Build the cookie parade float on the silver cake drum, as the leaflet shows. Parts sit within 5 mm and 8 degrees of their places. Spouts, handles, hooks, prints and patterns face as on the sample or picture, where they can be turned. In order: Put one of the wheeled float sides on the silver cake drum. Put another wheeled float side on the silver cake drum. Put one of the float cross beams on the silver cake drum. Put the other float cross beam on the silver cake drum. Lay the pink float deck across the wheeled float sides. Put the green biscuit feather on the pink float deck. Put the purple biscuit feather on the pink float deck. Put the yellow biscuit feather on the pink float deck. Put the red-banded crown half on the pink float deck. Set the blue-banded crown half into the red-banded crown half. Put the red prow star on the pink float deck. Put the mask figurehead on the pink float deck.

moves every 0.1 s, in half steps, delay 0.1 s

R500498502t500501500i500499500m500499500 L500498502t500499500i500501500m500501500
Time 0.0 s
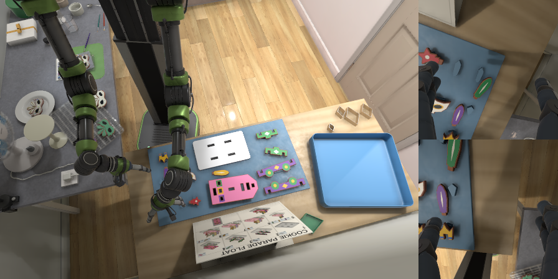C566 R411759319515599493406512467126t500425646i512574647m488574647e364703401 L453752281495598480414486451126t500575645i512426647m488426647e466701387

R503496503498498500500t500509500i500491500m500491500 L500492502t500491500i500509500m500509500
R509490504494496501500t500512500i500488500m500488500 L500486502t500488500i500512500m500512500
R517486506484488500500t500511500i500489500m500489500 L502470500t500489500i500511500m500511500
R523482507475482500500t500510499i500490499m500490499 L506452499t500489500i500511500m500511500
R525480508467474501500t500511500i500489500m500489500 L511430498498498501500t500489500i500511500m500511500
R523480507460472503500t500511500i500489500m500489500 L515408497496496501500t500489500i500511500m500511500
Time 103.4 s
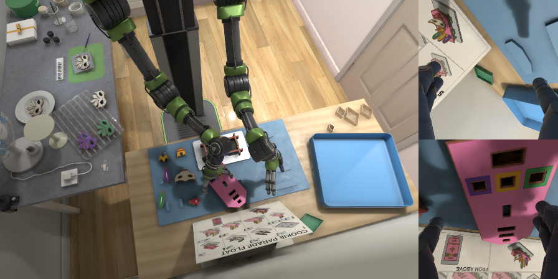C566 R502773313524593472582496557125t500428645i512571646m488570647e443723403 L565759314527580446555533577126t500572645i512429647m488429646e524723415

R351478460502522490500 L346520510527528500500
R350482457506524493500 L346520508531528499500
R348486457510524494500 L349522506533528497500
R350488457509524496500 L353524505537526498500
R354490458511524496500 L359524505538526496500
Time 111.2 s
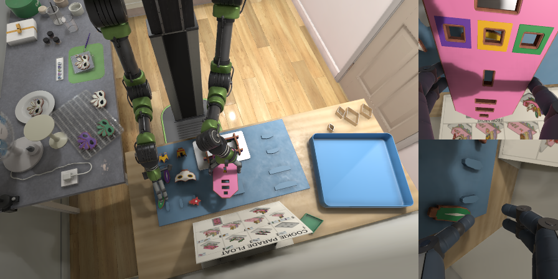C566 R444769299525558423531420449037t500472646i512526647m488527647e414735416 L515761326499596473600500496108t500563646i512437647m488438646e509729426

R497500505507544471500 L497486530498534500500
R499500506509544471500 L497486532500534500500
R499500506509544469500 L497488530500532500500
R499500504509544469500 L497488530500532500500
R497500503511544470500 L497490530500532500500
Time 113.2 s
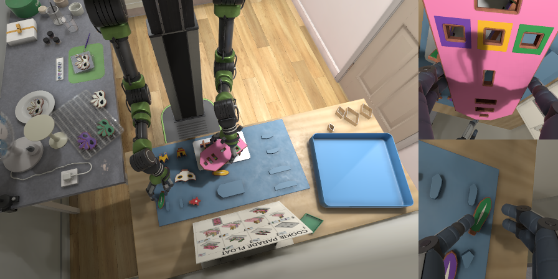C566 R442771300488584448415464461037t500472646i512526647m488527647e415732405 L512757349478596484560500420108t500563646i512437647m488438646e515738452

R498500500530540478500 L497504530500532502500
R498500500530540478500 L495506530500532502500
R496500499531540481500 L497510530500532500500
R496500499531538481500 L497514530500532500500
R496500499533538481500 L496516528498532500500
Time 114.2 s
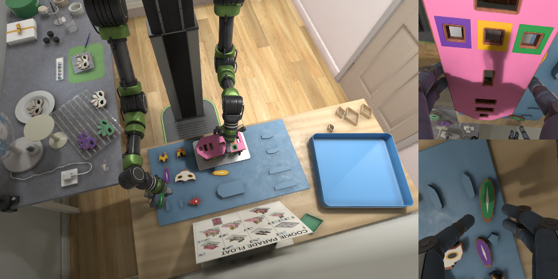C566 R441772300496600493400496502037t500472646i512526647m488527647e414723389 L511764359474596493525500403108t500563646i512437647m488438646e516739462

R498508501 L499510504
L500504502
R500502502
hold
hold
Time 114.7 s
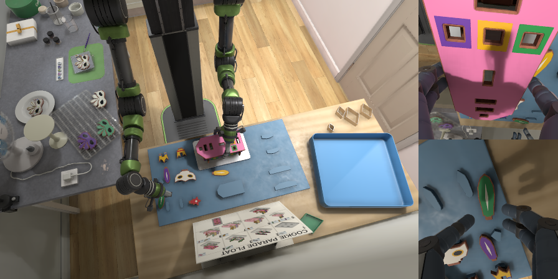C566 R441774300498600500400498507037t500472646i512526647m488527647e414722387 L511766360474596494524500403108t500563646i512437647m488438646e516739463

hold
R500506502 L500500502
R500516502
R500532502 L500504502
R500546502 L500506502
R500548502 L500510502
R500546502 L500510502500502498500
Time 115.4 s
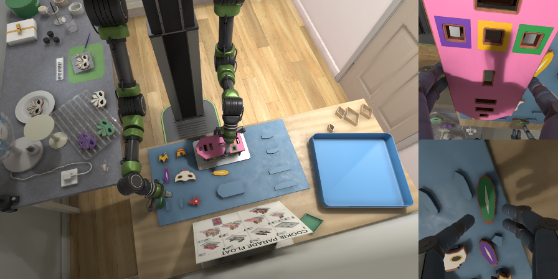C566 R441779300498600500400498507037t500472646i512526647m488527647e414722387 L510767360474596493524500403108t500563646i512438647m488438646e515739463

R499534504 L500512502
R500524502 L500512502
L500510502
L500508502
hold
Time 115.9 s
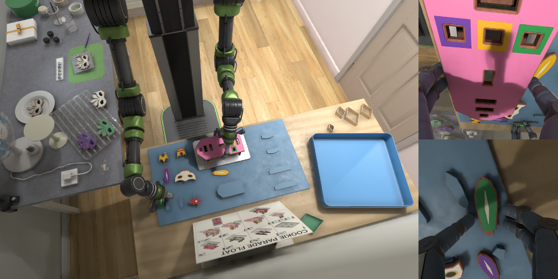C566 R441785300498600500400498507037t500473645i512526647m488527647e414722387 L510769360474596494523500403108t500563646i512438647m488438646e515739463

hold
hold
hold
L500500502t500497500i500502500m500504501
Rt500499501 L500502502t500499500i500501500m500501500
Rt500498501 Lt500501500i500499500m500499500
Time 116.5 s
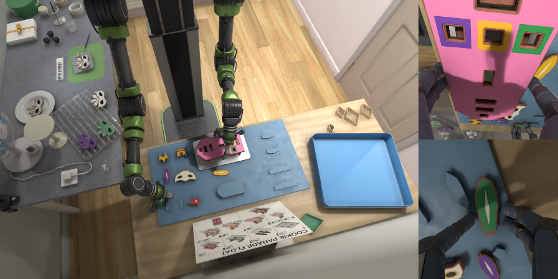C566 R441785300499600500400499507037t500473645i512526647m488527647e414721387 L510770360474596494523500403109t500563645i512437647m488438646e515739463

L500504502t500501500i500498500m500498500
L500506502
L500510502
Rt500498500 L500512502
hold
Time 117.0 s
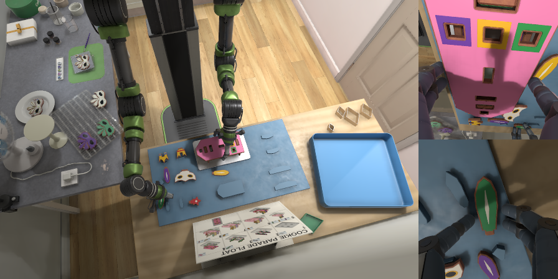C566 R441785300499600500400499507037t500473646i512526647m488527647e414721387 L510771360474596494523500403113t500565645i512435647m488435646e515739464

L500506500t500500501
hold
Li500501501m500501500
R500502502
Li500501500
Rt500498501m500500499 Lt500498500
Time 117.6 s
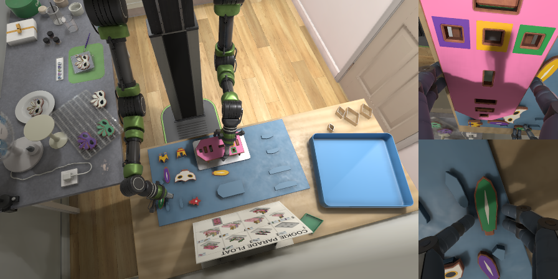C566 R440785300499600500400499507037t500472645i512526647m488526647e414721387 L510772359474596494523500403114t500566646i512435647m488435646e515739464

Lt500504501i500495500m500495501
L501498502t500507500i500492500m500493501
hold
L501496502t500503499i500499500m500499500
hold
L501492502
L501488502
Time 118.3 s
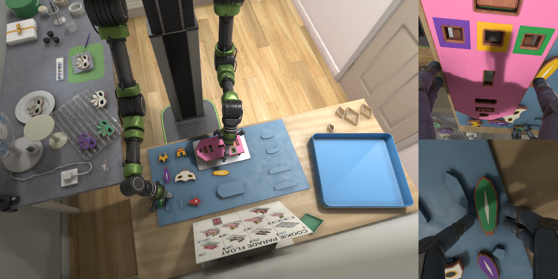C566 R440785300499600500400499507037t500472645i512526647m488527646e414721387 L511772360474596494523500403126t500572645i512429647m488430647e515739464

L503474503
L505460503
L507450504
L510446502
L508454502
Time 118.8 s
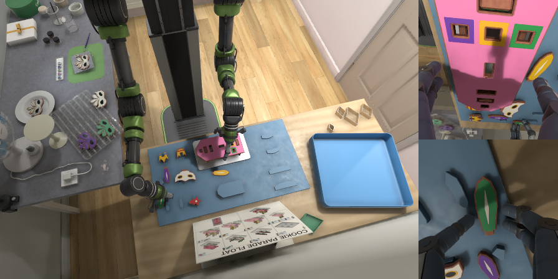C566 R440785300499600500400499507037t500472645i512526647m488527646e414721387 L512765360474596494523500403126t500572645i512429647m488429647e516739462

L506464501
Rt500497501
hold
L500496502
hold
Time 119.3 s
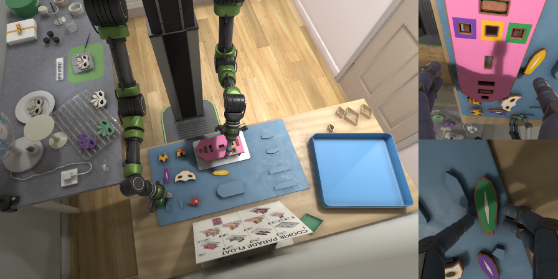C566 R440785300499600500400499507037t500472646i512526647m488527646e414721387 L512761360474596494523500403126t500572645i512429647m488429647e516739460

hold
Rt500505500i500494500m500496501 Lt500491500i500507500m500508500
Lt500488500i500511500m500511500
Rt500506500i500494500m500496501 Lt500488500i500511500m500511500
Rt500506500i500494500m500494500 Lt500489499i500510499m500510499
Rt500506500i500494500m500494500 Lt500489500i500510500m500511500
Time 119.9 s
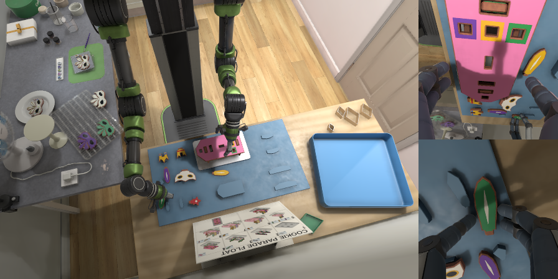C566 R441784300499600500400499507029t500475646i512520647m488522647e414721387 L513761360474596494523500403099t500558646i512442647m488442647e516739460

Rt500507499i500494499m500494499 Lt500488500i500511500m500511500
R495504503t500507499i500494499m500494499 Lt500487500i500512500m500512500
Rt500502499i500499500m500494500 Lt500488500i500511500m500512500
Lt500488500i500511500m500512500
Rt500505499i500497499m500500499 Lt500488500i500512500m500512500
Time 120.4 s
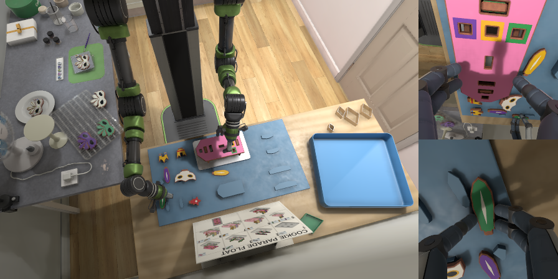C566 R441784300499600500400499507023t500476646i512517647m488515647e414722387 L512761360474596494523500403064t500540645i512459647m488460647e516739460

Rt500508498i500495498m500499499 Lt500488500i500512500m500512500
Lt500488500i500512500m500512500
Rm500498499 Lt500488500i500513500m500512500
Ri500496499 Lt500495500i500513500m500512500
Lt500495500i500506500m500506500
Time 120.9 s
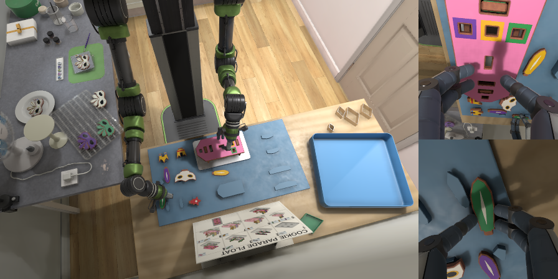C566 R441785300499600500400499507022t500476646i512516647m488515646e414722387 L512761360474596494523500403029t500523646i512477647m488477647e516739460

Lt500499500m500501500
Lt500494499i500503499m500502499
Lt500498500m500502500
L498498500t500497499i500503499m500503499
R497500503 L495496495t500501500i500500501m500499500
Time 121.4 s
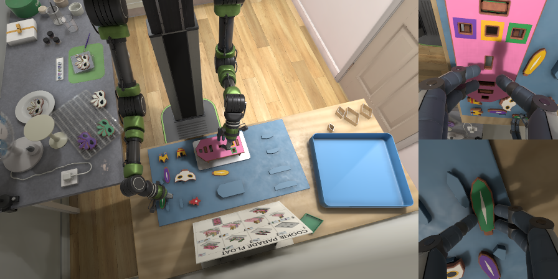C566 R441785300499600500400499507022t500477646i512516647m488516646e414722387 L512761360474596494523500403020t500519645i512482646m488481646e516739460

R497498503 L491492488501498502500t500500501i500500501m500501500
R497492503 L485486476503494503500
R501486504498500501500 L482482469507490506500m500501500
R506478508492498500500t500505499 L481480465510486509500i500501499
R511474513486496497500t500504499 L481482467514484511500t500500499
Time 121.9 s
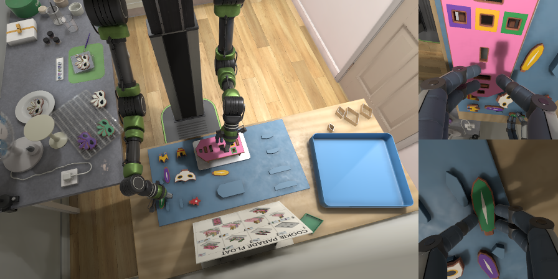C566 R441783300498600499400498507022t500478646i512517647m488516646e414722388 L510758355472596496527504404020t500519646i512482647m488482646e516738454

R516470520481492494500 L481482467514482511500
R519470523478488491500 L481482469516482512500
R521470525478484489500 L481482469516482512500
R523472524478480487500 L481484469516480512500
R523474524478478487500 L481484467514480511500
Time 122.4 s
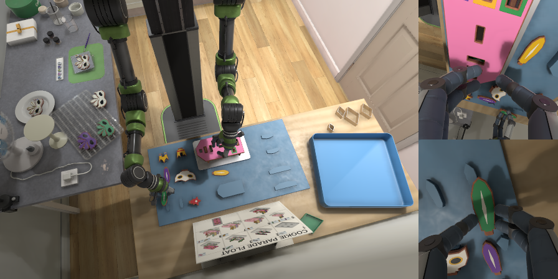C566 R444778304504599486400504499022t500477646i512517647m488516646e413728397 L506755349465593502538516409020t500519645i512483646m488482646e516736443

R523476524478478487500 L481484467514480509500
R525476526478478487500 L483482467514482509500
R525476526481478485500 L481482469516482512500
R527476527481478485500 L481484469516482512500
R527476527481478485500 L481484469516482512500
